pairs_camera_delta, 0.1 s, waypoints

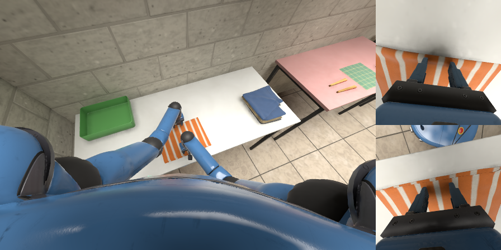R -2 174 911, 0 47 88, -93 32 -17, 52. L -78 -1 1004, 0 47 88, 94 -31 16, 52. Base. Head 5 62. Camera 914, 0 -47 -88

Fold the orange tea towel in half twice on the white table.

R: position x=+0 y=+6 z=+9 rotation rx=+0.2 ry=-0.4 rz=+0.7 | L: position x=+0 y=+4 z=+10 rotation rx=+0.2 ry=+0.0 rz=-0.2 | base forward=+0 left=+1 turn_left=+0.0 | head pan=-0.3 tilt=+0.0
